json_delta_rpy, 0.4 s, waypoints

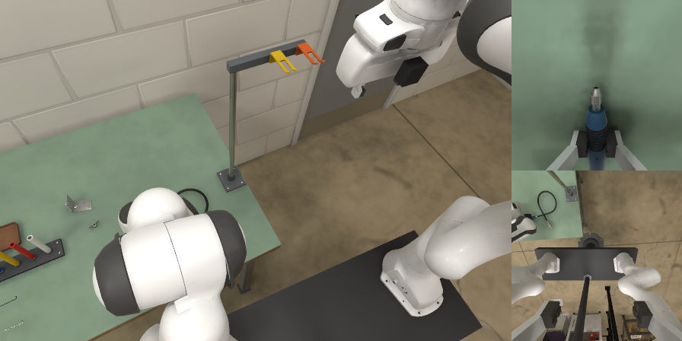R 321 -100 660, 0 0 -100, 0 -100 0, 80. L 429 405 13, 0 0 -100, 98 21 0, 18. Camera 16 313 1070, 45 -27 -85, -40 -91 7

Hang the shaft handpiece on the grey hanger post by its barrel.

{"right": {"position": {"x": 0.1, "y": -47.8, "z": 27.9}}, "left": {"position": {"x": -1.3, "y": -6.3, "z": 57.1}, "rotation": {"roll": 0.9, "pitch": -0.9, "yaw": -0.9}, "grip": 0.00}}
